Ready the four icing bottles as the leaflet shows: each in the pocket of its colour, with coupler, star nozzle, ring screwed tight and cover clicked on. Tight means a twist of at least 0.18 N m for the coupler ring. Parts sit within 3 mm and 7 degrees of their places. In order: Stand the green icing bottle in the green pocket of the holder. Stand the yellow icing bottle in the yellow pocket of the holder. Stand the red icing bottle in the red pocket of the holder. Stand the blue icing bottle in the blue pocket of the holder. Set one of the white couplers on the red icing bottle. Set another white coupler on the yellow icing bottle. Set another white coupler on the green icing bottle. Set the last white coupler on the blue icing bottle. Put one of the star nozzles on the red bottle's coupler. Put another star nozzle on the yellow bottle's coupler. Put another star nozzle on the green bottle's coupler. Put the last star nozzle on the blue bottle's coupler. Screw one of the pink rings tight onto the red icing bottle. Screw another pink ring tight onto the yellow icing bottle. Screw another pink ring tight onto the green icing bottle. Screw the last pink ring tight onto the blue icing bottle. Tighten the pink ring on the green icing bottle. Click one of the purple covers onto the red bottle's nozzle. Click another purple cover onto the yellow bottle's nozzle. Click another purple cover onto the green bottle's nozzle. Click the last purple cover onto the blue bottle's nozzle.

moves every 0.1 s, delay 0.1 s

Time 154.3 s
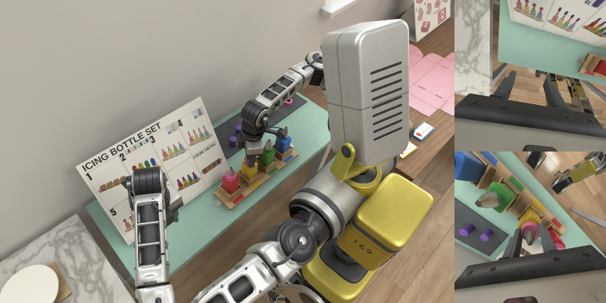C552 R519707403500600499502499400034e570653454 L460690336500600500574500567057e475657269

R500500500501560500500
R500500501501560500500
R500500501500560500500
R500500500500560500500
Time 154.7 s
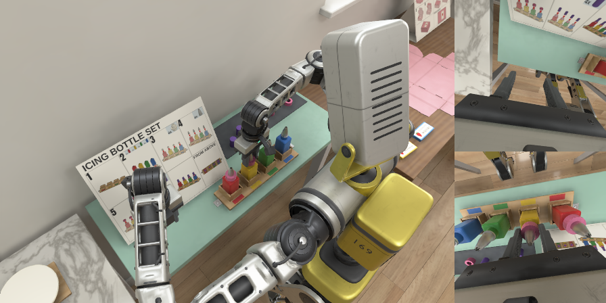C552 R519707402500600500424500436034e570652454 L460691336500600500574500567057e475657269

R500501500501561500500
R500501500501556500500
R500500500500535500500
R500500501500513500500
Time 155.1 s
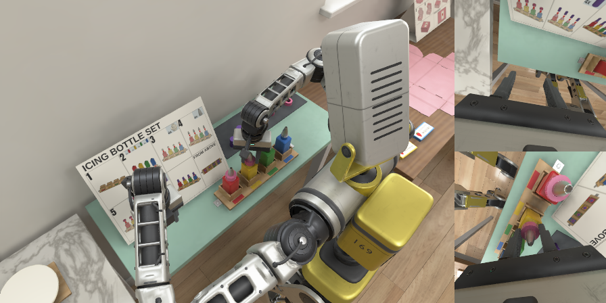C552 R519707402500600500402500517034e570650453 L460690336500600500574500567057e475657269

hold
hold
R500500500500500500510
hold
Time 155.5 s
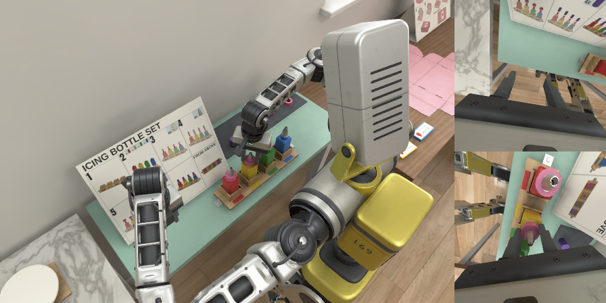C552 R519707403500600500404500529034e570650453 L460691336500600500574500567057e475657269

R500501500
hold
R500500500500496500500
R500501500500475500500
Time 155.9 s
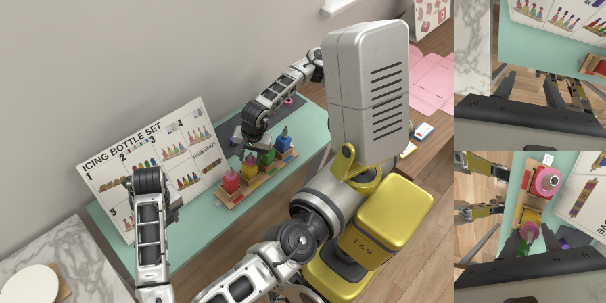C552 R519708403500600500404500528044e570650453 L460691336500600500574500567057e475657269

R500502500500453500500
R500501500500442500500
R500500500500440500500
R500500500500440500500e500501500
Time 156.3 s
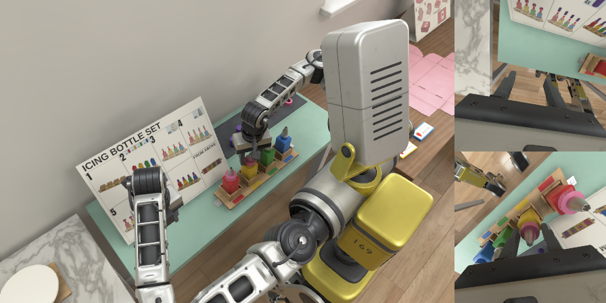C552 R519708403500600500408500461044e570652454 L460691336500600500574500567057e475657269

R500500500500440500500
R500500500500440500500
R500500500500440500500
R500500500500440500500
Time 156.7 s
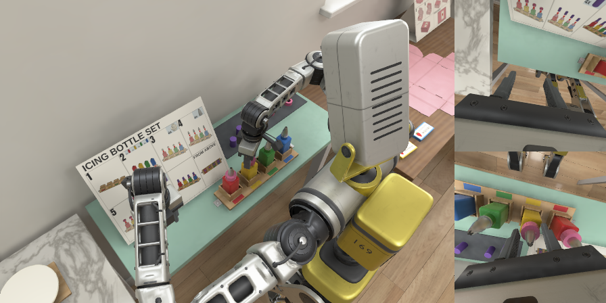C552 R519708403500600500473500404044e570653454 L460691336500600500574500567057e475657269

R500500500500440500500
R500500500500440500500
R500500500500440500500
R500500500500440500500
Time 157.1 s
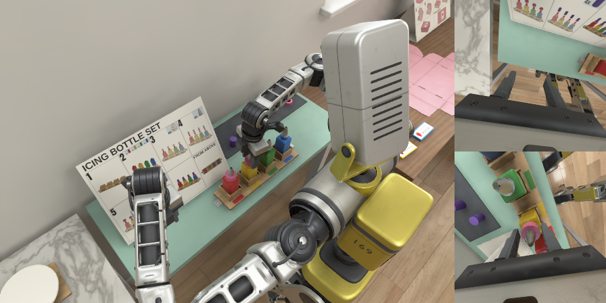C552 R519708403500600500558500419044e570655454 L460691336500600500574500567057e475657269

R500500500500440500500
R500500500500440499500
R500500500500439499500
R500500499500439500500
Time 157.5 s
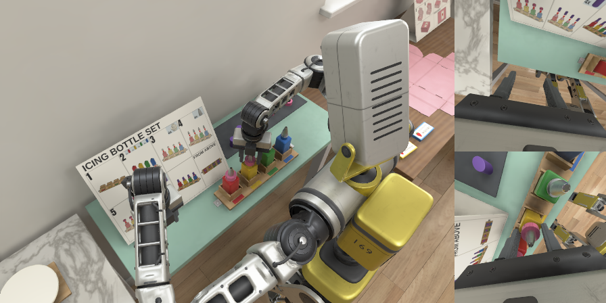C552 R519708403500600500600500495044e570656454 L460691336500600500574500567057e475657269

R500500500500440500500
R500500500500440500500
R500500500500440500500e499499499
R500500500500440500500
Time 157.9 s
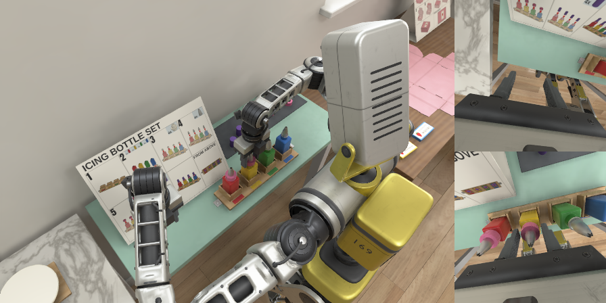C552 R519708402500600500566500575044e570658454 L460691336500600500574500567057e475657269

R500500500500444500485
R500501500500465500500
R500500500500487500500
hold
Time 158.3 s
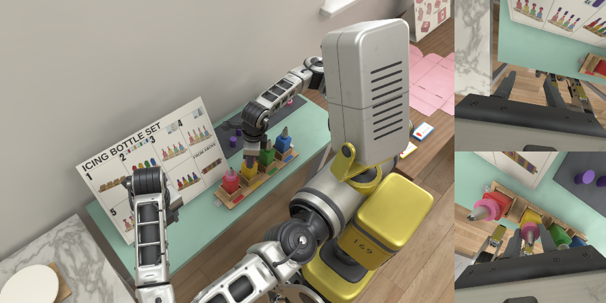C552 R519708402500600500507500600034e570658454 L460691336500600500574500567057e475657269

R500500501500505500493
R500500501500526500500
R500500500500547500504
R500501500500558500500
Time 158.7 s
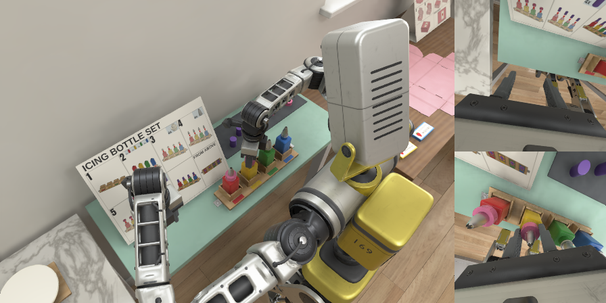C552 R519708403500600500532500595034e570658454 L460691336500600500574500567057e475657269

R500501500500560500500
R500501500500560500500
R500501500500560500500
R500501500500560500500
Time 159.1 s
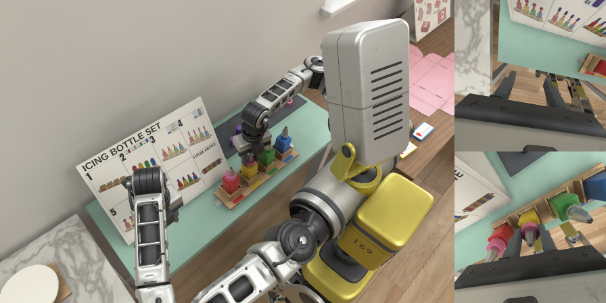C552 R519708403500600500594500535034e570657454 L460691336500600500574500567057e475657269

R500501500500560500500e501493500
R499501500500560500500
R499501500500560500500
R499501500500560500500
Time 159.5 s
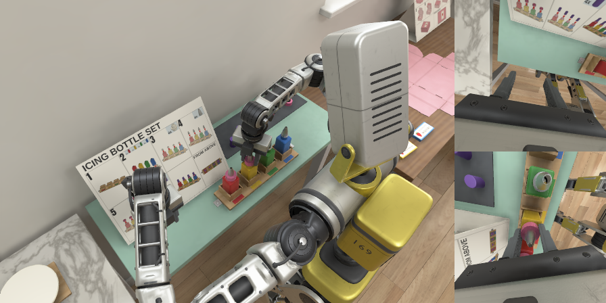C552 R519708403500600500586500449034e570655454 L460690336499600500574500567057e475657269

R499501500500561501500
R499501500500561501500
R499501501500560501500
R499501501500560500500
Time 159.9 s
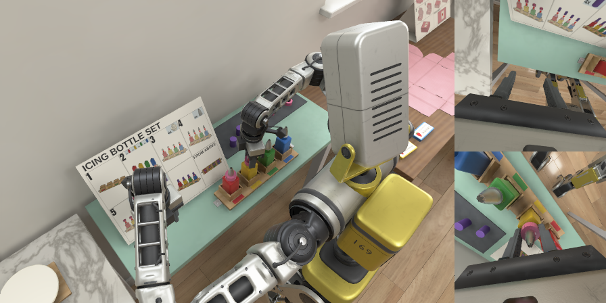C552 R519708402500600500514500401034e570654454 L460690336499600500574500567057e475657269

R499501501500560500500
R499501500501560500500
R499501500501560500500
R500501501501561500500
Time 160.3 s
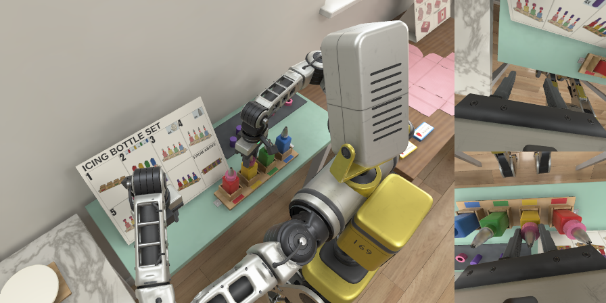C552 R519708402500600500431500427034e570653454 L460690336499600500574500567057e475657269

R500501501500561500500
R500501501500560500500
R500501501501556500500
R500501500501535500500
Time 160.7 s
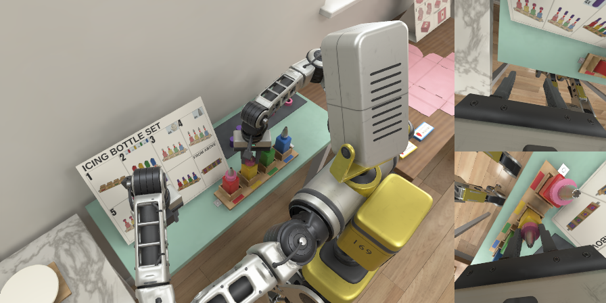C552 R519708402500600500400500508034e570651454 L460691336500600500574500567057e475657269

R500501500500513500500
hold
hold
R500501500500500500510
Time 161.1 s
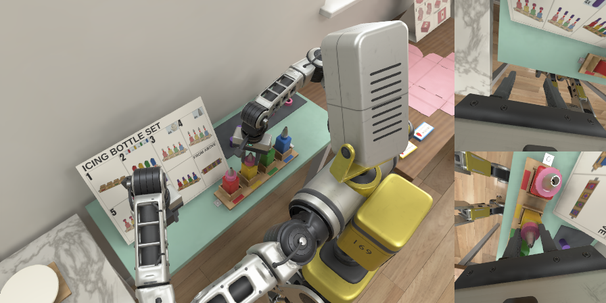C552 R519708402500600500404500529034e570650453 L460691336500600500574500567057e475657269

hold
hold
hold
R499500500500495500500
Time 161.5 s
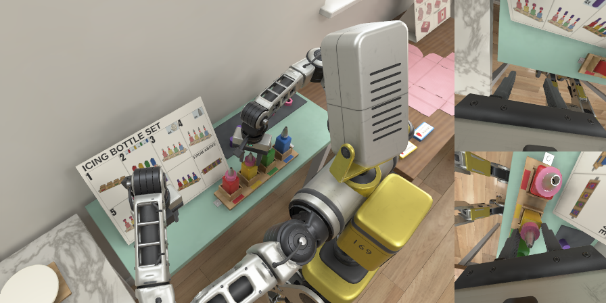C552 R519709403500600500404500529044e570650453 L460691336500600500574500567057e475657269

R499500500500475500500
R500499500500454500500
R500499500500444500500
R500500500500441500500
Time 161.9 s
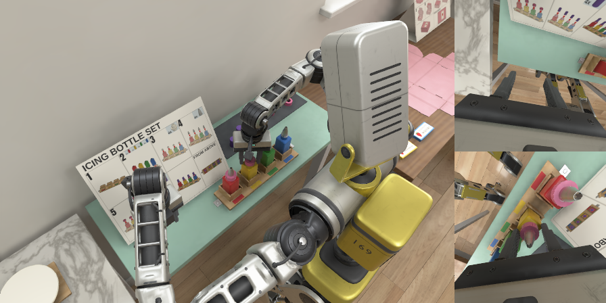C552 R519708403500600500401500483044e570651453 L460691336500600500574500567057e475657269

R500500500500441500500
R500500500500441500500
R500500500500441500500
R500500500500441500500
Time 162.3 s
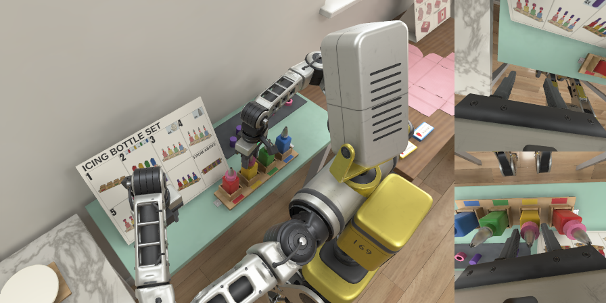C552 R519709403500600500450500413044e570653454 L460691336500600500574500567057e475657269

R500500500500441500500
R500500500500441500500
R500500500500442500500e500499500
R500500500500442500500
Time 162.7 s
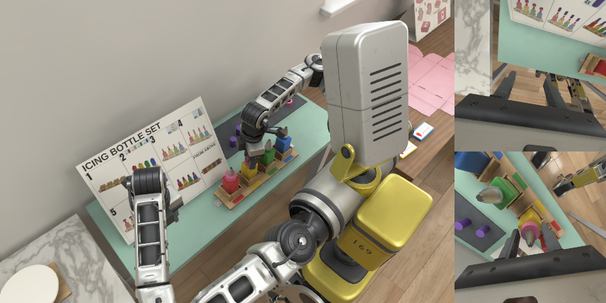C552 R519708402500600500535500406044e570655454 L460690336500600500574500567057e475657269

R500500500500441500500
R500501500500441500500
R500501500500441500500
R500500500500441499500
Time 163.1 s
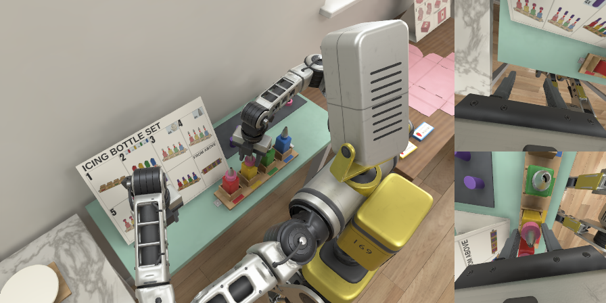C552 R519709403499600500594500467044e570656454 L460691336500600500574500567057e475657269

R500500500500441499500
R500500500500441500500
R500500500500441500500
R500500500500442500500
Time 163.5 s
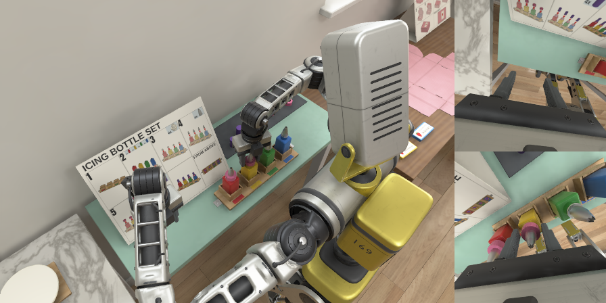C552 R519709403500600500586500552044e570657454 L460691336500600500574500567057e475657269

R500500500500442500500
R500500500500445500485
R500500500500465500500
hold
